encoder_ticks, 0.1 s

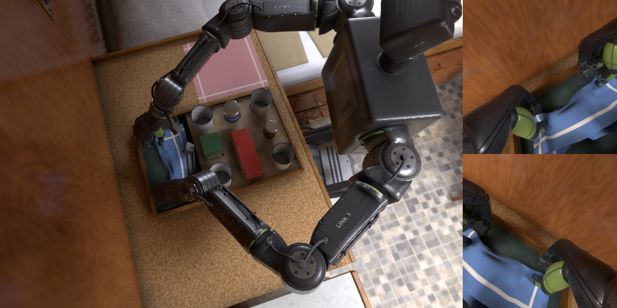R joints 82 11 -87 62 67 -54 43, 639 28 23, -6 15 -99, 96 29 -1, 8, tips 15 31 124, 15 63 126, 6 43 72, -10 42 63, -22 39 57. L joints 94 44 -107 95 58 -50 80, 592 174 24, 3 -23 -97, -99 -14 0, 8, tips 15 -31 124, 15 -63 125, 6 -44 73, -10 -40 65, -21 -39 59. Torso joints 374. Base. Camera 428 395 969, -3 -32 -95, -100 9 0
2984,2176,1059,2755,2805,1438,2533,8,15,31,124,15,63,126,6,43,72,-10,42,63,-22,39,57,3118,2546,835,3133,2706,1477,2956,8,15,-31,124,15,-63,125,6,-44,73,-10,-40,65,-21,-39,59,374,0,0,2048

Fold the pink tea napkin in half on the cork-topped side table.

2993,2170,1066,2744,2814,1431,2522,8,15,30,124,15,64,126,6,44,73,-10,42,64,-21,39,59,3125,2537,843,3104,2735,1479,2924,7,15,-31,124,15,-64,125,6,-43,74,-10,-40,66,-21,-39,60,374,0,0,2048
